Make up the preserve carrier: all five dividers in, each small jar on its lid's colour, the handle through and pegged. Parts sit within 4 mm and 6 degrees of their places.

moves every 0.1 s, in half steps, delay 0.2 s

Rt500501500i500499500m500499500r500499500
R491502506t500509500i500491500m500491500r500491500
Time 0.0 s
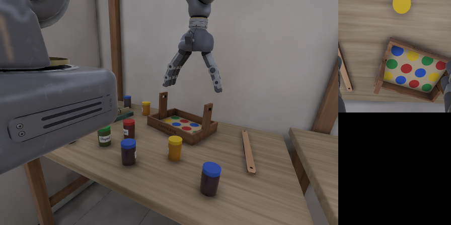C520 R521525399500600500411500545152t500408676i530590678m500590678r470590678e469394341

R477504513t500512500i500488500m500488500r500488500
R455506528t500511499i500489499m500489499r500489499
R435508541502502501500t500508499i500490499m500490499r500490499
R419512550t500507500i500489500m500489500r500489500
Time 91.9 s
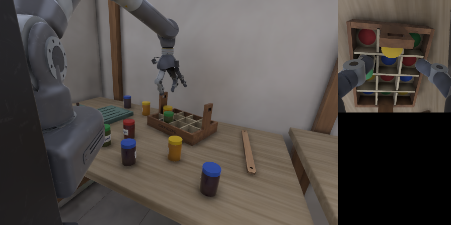C520 R499544468505600506565492575063t500456676i530619662m500542678r470621660e433446395

R440526551
R434538557
R428540558i500501499r500501498
R427540560
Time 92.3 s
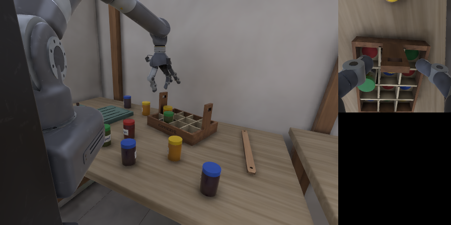C520 R489544476505600505566493575063t500456676i530623658m500542678r470623658e429449397

R431542557503502499500
R445554547e476550525
R462562532r500500501
R482556517
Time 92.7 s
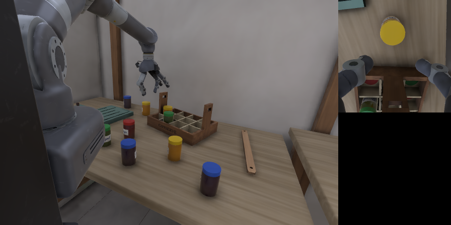C520 R474553489505600505567493574063t500456676i530624657m500542678r470624657e424459402

R494540506r500500501
R500520500
hold
R500498500500502500500
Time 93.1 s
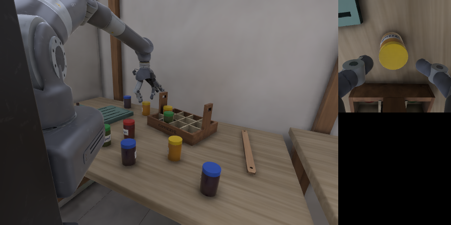C520 R468565494505600505567493574063t500456676i530624657m500542678r470625657e422467406

Rr500501499
hold
R501504498t500504500m500496500
R500518500t500505500m500495500
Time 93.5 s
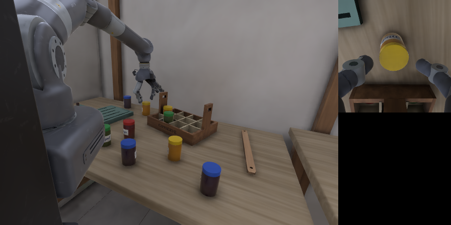C520 R468565494505600505567493574063t500456676i530624657m500542678r470624658e422467406

R499532502500498500500m500495500
R499530502t500505500m500495500
R500520500t500505500m500495500
R501510498t500505500m500495500
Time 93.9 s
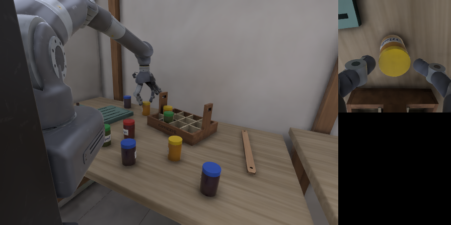C520 R468569494505600505567493574056t500459676i530624657m500539678r470623658e422469407

Rt500505500m500495500
Rt500505500m500500499
Rt500508498i500498503m500486496r500499500
Rt500517495i500495504m500472491r500496503
Rt500524492i500493506m500461485r500493506
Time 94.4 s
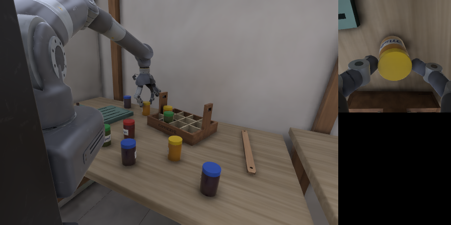C520 R468572494505600505567493574047t500464676i530624657m500534678r470623658e422470408

Ri500492506r500493505
R498496499t500525491i500492506m500462485r500495504
R498480499i500492506r500495503
R501460498t500525492i500492505r500494504
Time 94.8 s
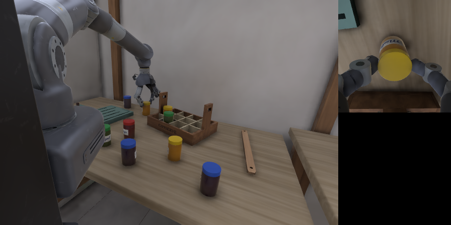C520 R468572494505600505567493574043t500466676i530618662m500532677r470614666e422470408

R504432491i500492505
R507410478500498500500i500492505r500494504
R513406456i500492505e488434463
R517416434i500492505
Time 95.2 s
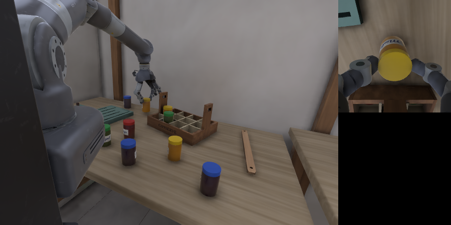C520 R468564493505600505567493574043t500466675i530608669m500532677r470608670e422465405

R522438416499498502500i500491504r500499500
R527458405
R534474398498498499500
R539482398498498499500i500499501r500497502
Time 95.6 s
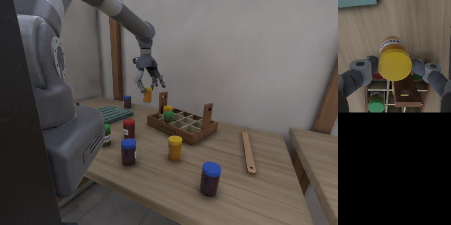C520 R472546480504600506565493575043t500466675i530599674m500532677r470603673e419449395

R549486405497498501500r500495502e510454456
R561486411497498501500
R573486419
R583486425498498499500i500499500r500496501
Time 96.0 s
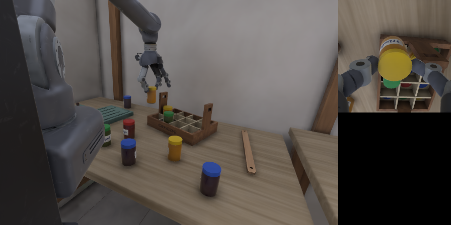C520 R479542461504600507564492576043t500466675i530595676m500532677r470602673e420435383

R589488434
R589494442498498499500
R583510447
R574524453498498499500e538510515
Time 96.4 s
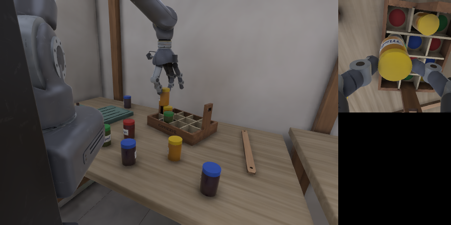C520 R498539441504600506563493577043t500466675i530594676m500532677r470595676e429429377

R549534470
R520532487
R505520496500500500500
hold
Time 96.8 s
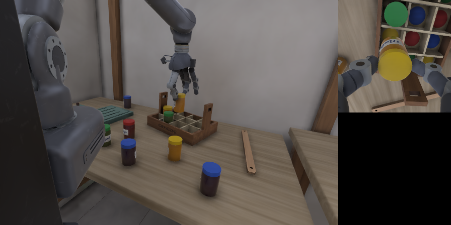C520 R514544432504600505562493578043t500466675i530594676m500532677r470595676e437430379

hold
hold
hold
hold
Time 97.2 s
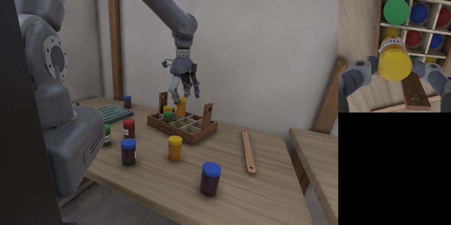C520 R514546431504600505562493578043t500466675i530594676m500532677r470595676e438431380

R498518499
R498538499
R498558499
R499568497
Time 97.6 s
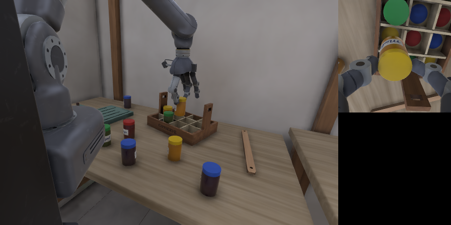C520 R514548431504600505562493578043t500466675i530594676m500532677r470595676e438431381

R499566497
R500556500
R500538500
R500522500
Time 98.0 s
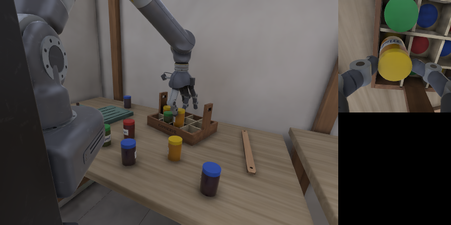C520 R514562431504600505562494578043t500466675i530594676m500532677r470595676e441437387

R501510498
R500506500e496506507
hold
hold
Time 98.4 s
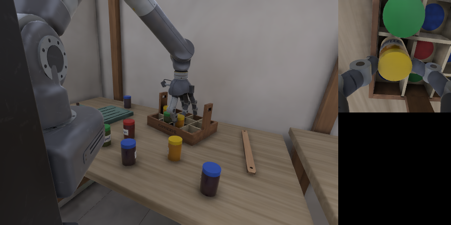C520 R514569431504600505562493578043t500466675i530594676m500532677r470595676e443439389

hold
hold
R501500498500504500500t500513497m500480495
R501500498500506500500t500501500m500499500
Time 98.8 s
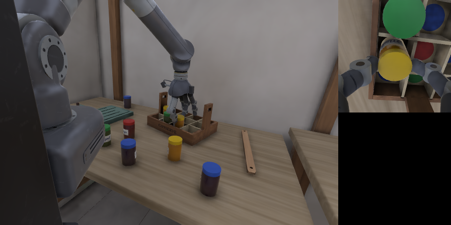C520 R514569431504600505562493578043t500466675i530594676m500532677r470595676e442440390

R498500499500504500500t500498500m500501500
R498498499500502500500t500497500m500502500
R500484500t500496500m500502500
R498466499t500492500i500509496m500507500r500509496
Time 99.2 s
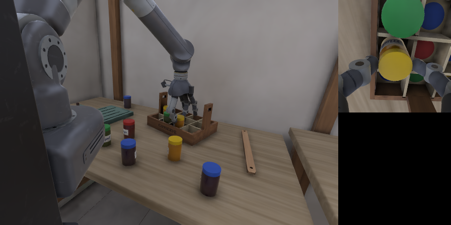C520 R514569431504600505564493576047t500464676i530594676m500535678r470595676e442440390

R491440499500502500500i500519490m500508500r500516492
R479426496500504500500t500494500i500520489m500506500r500521488
R454432489500506500500i500517488m500502500r500519488
R430452482497506501500i500513490r500514489
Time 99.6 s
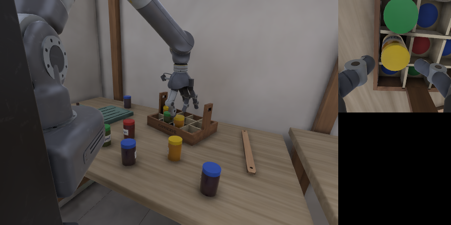C520 R513559431505600506565493575060t500458676i530606671m500541678r470605671e440436386

R411478479497506501500i500509492r500509493e440470453
R401498475499506502500i500506495e437476454
R397508475500508500500i500503497e442478454
R397510475498508499500r500501499e447480453
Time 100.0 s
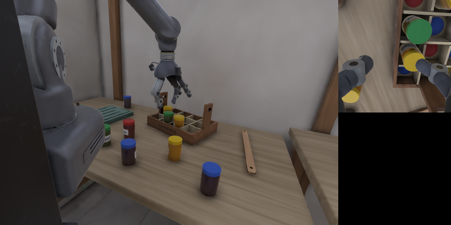C520 R496551427505600505569493572063t500456676i530622659m500542678r470623658e429428375

R397512475497506501500e450484452
R400512474499506502500e452488454
R400510474499506502500i500501500
R400510474499506502500r500502498
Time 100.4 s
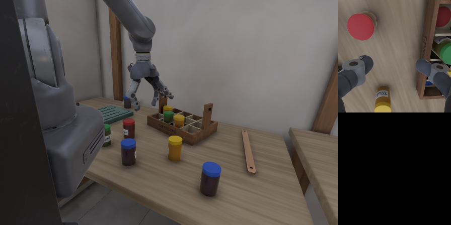C520 R476553422505600505572493569063t500456676i530624657m500542678r470624658e416423364

R398510476499508502500
R398510476500508500500
R398510476500506500500
R400510474499506502500r500503497e452506454
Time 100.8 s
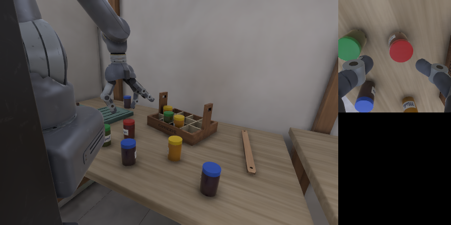C520 R451555416505600505577493564063t500456676i530625657m500542678r470623659e407421353

R400510474499506502500e451510455
R398510476500506500500
R398510476500506500500
R401512475499506502500
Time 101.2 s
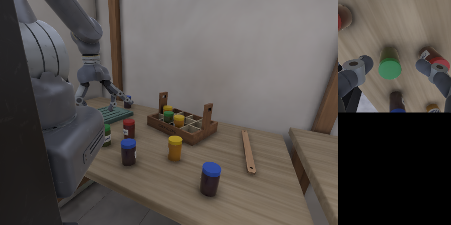C520 R428557410506600505580492560063t500456676i530625657m500542678r470623659e396422342

R405518478499506502500
R415524480499506502500
R442528486499504502500
R471526493
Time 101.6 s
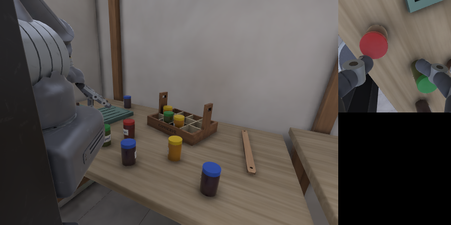C520 R407561405507600504583492556063t500456676i530625657m500542678r470622659e385425332

R489516498501502503500
hold
hold
hold
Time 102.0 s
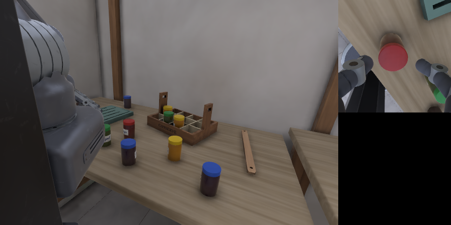C520 R400565403506600504584493554063t500456676i530625657m500542678r470622659e380429330

R500518500t500504500m500496500r500502498
R500534500t500505500m500495500
R500532500498500499500m500495500
R500518500t500505500m500495500
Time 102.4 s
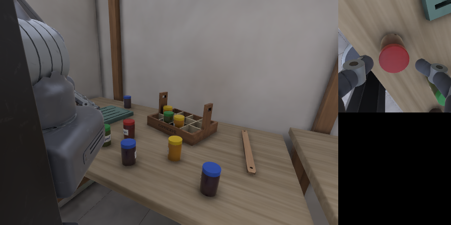C520 R400568403506600504584493554061t500457676i530625657m500541678r470622659e380429332

R501508498t500505500m500495500
Rt500505500m500495500
R500500500t500505500m500495500
Rt500505500m500499500
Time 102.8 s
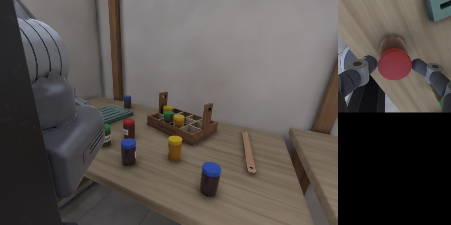C520 R400572403506600503584493554049t500462676i530625657m500535678r470621660e378431335

Rt500504499m500493498
Rt500513496i500496503m500478493r500499500
Rt500522493i500492506m500465487r500496503
R502496501t500524492i500493506m500463485r500493505
R502482501t500525491i500492506m500462485r500494504
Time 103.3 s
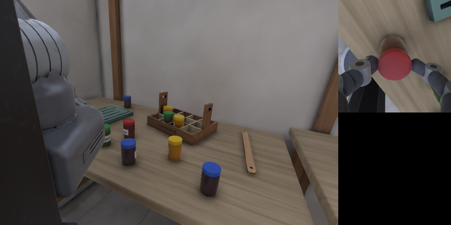C520 R400572403506600503584493554044t500465676i530622659m500532678r470619662e378431335

R507466504500502500500i500492506r500496503
R528450516500508500500t500525492i500492506
R551444529500512500500i500492505r500501499e522484500
R572448540500514500500i500492505e521490519
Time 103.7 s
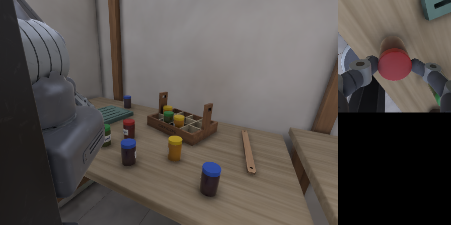C520 R402567404506600503585493553042t500466675i530613666m500532677r470607671e379430333

R582456547500516500500i500492505
R587466550500516500500i500492505
R588474551500514500500
R588478551501514498500
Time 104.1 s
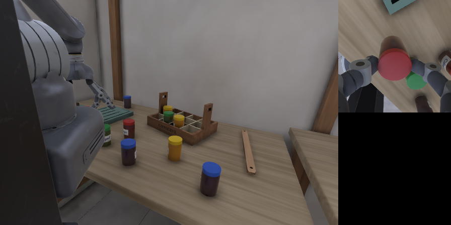C520 R418556413506600503590493543042t500466675i530604672m500532677r470604673e385427337

R588480551501514498500
R590480552500516500500
R592482554500516500500
R591484551501514498500
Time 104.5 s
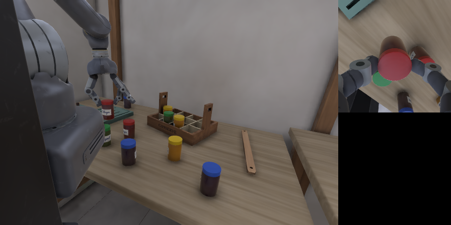C520 R437551425506600502594494533042t500466675i530599675m500532677r470603673e390427351

R588486551501514498500e524526569
R590484552501516498500
R590486552501514498500
R591486551501514498500
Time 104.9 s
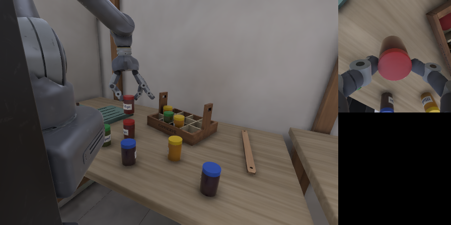C520 R455548435506600501597494523042t500466675i530599675m500532677r470603673e397432366

R589488550503516499500
R587492550503514499500
R582494547501512498500
R562500534501510498500
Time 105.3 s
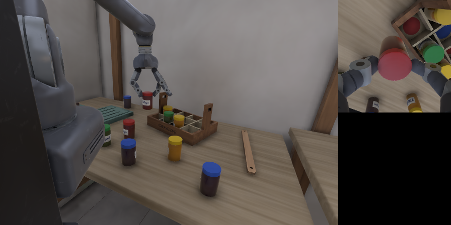C520 R478546448507600500599493510042t500466675i530599675m500532677r470603673e407438381

R536506522503508499500
R515504510
hold
hold
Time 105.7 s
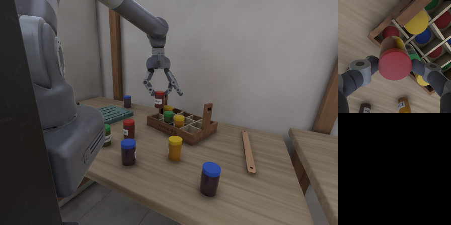C520 R489546454507600500600493503042t500466675i530599675m500532677r470603673e416445391

hold
hold
hold
R498516499e496514509
R497538501499500502500
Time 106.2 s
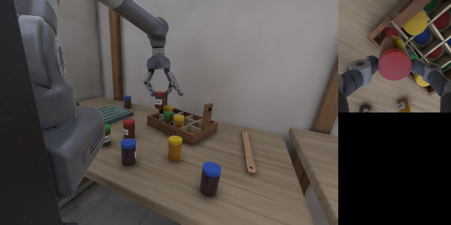C520 R490546454507600500600493503042t500466675i530599675m500532677r470603673e416445391

R497558501
R500568500
R498566499
R498554499
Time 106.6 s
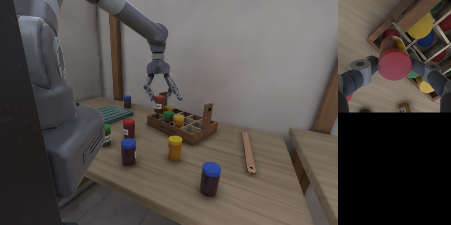C520 R489554455507600500600493503042t500466675i530599675m500532677r470603673e416449394

R500538500
R500522500
R498512499
R500506500
